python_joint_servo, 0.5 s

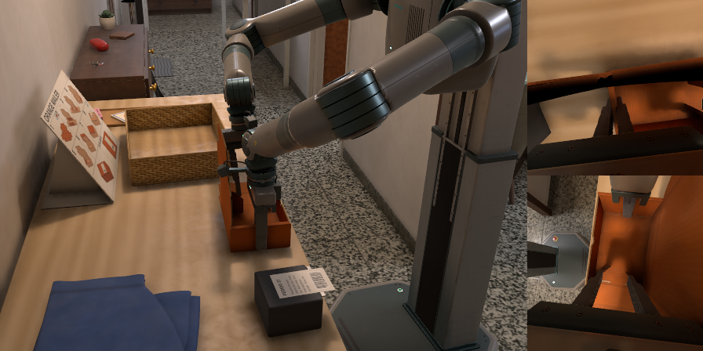R joints 66 28 -92 104 72 -72 -6, 510 -37 68, -6 21 -98, 99 -11 -8, 58. L joints 81 29 -119 101 73 -60 74, 536 146 20, 1 0 -100, -10 -99 0, 9. Torso joints 802. Base. Camera 846 1262 788, -24 -86 -45, -96 27 0
right.servo_j([1.146, 0.486, -1.598, 1.820, 1.256, -1.258, -0.113])
right.gripper.move(0.058)
left.servo_j([1.406, 0.500, -2.076, 1.770, 1.271, -1.039, 1.290])
left.gripper.move(0.009)
torso.move(0.802)
base.move(0.000, 0.000, 0.000)

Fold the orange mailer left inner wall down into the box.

right.servo_j([1.132, 0.501, -1.553, 1.949, 1.173, -1.249, 0.110])
right.gripper.move(0.056)
left.servo_j([1.397, 0.498, -2.080, 1.766, 1.264, -1.033, 1.292])
left.gripper.move(0.006)
torso.move(0.801)
